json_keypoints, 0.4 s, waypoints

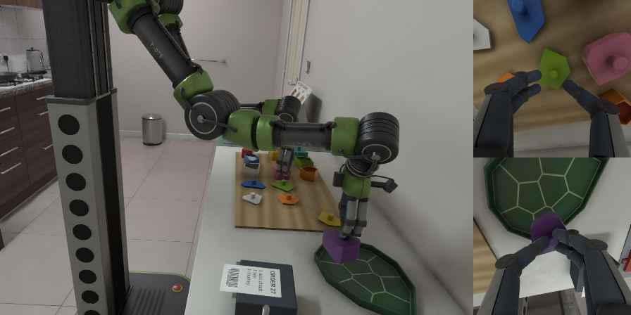R 633 -417 965, -1 -11 -99, -3 -99 11, 5, tips 0 -12 145, 12 9 146, -12 11 146. L 563 38 914, -5 -9 -99, 45 89 -10, 31, tips 0 25 145, 12 -24 147, -12 -24 146. Base. Camera 364 -1033 1353, 2 94 -35, 100 0 6
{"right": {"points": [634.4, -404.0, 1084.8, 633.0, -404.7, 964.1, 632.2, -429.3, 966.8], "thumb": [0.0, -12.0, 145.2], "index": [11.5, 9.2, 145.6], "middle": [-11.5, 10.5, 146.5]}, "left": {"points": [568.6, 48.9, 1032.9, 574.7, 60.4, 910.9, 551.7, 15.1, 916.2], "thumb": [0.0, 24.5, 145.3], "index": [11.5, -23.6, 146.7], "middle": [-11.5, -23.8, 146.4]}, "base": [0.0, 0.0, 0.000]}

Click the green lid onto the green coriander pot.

{"right": {"points": [633.8, -402.1, 1085.4, 632.3, -405.2, 965.0, 631.7, -425.1, 967.2], "thumb": [0.0, -3.5, 142.0], "index": [11.5, 3.6, 143.1], "middle": [-11.5, 2.9, 143.6]}, "left": {"points": [567.9, 50.7, 1032.3, 574.0, 62.3, 910.3, 550.9, 16.7, 915.6], "index": [11.5, -23.5, 146.8], "middle": [-11.5, -23.3, 147.2]}, "base": [0.1, -0.1, 0.000]}
